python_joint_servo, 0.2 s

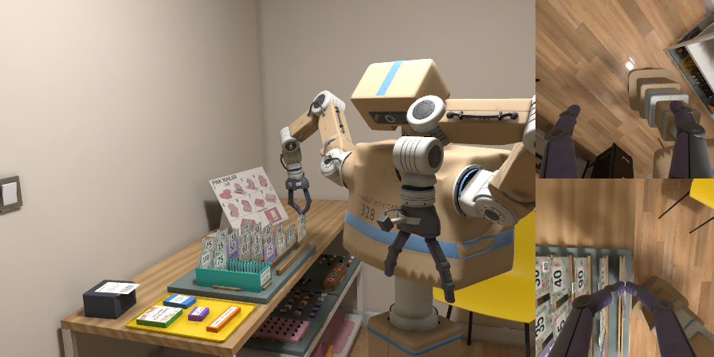R joints 35 140 -91 101 -49 24 -68, -87 -680 180, -18 -6 -98, -62 78 7, 0, tips 0 -6 145, 0 5 146. L joints 144 46 -109 129 -84 40 -101, 287 291 295, 0 0 -100, 0 -100 0, 126, tips 0 75 146, 0 -74 147. Torso joints 480. Base. Camera 941 928 659, -47 -86 -18, -87 49 -5
right.servo_j([0.611, 2.451, -1.593, 1.755, -0.848, 0.425, -1.184])
right.gripper.move(0.000)
right.move_thumb(0.000, -0.006, 0.145)
right.move_index(0.000, 0.005, 0.146)
left.servo_j([2.512, 0.798, -1.908, 2.246, -1.459, 0.697, -1.763])
left.gripper.move(0.126)
left.move_thumb(0.000, 0.075, 0.146)
left.move_index(0.000, -0.074, 0.147)
torso.move(0.480)
base.move(0.000, 0.000, 0.000)

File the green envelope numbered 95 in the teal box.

right.servo_j([0.523, 2.530, -1.445, 1.785, -0.907, 0.537, -1.155])
right.move_thumb(0.000, 0.018, 0.130)
right.move_index(0.000, -0.029, 0.121)
left.servo_j([2.511, 0.797, -1.908, 2.244, -1.458, 0.697, -1.762])
